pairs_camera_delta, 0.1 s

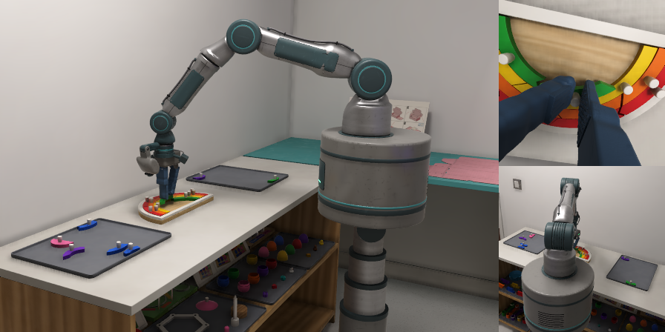R -282 98 1857, -1 97 22, -55 18 -82, 10. Base. Camera 1332, 2 -97 -23

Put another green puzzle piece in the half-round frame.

position x=-1 y=+0 z=+1 grip=-2 | base forward=+0 left=+0 turn_left=+0.0
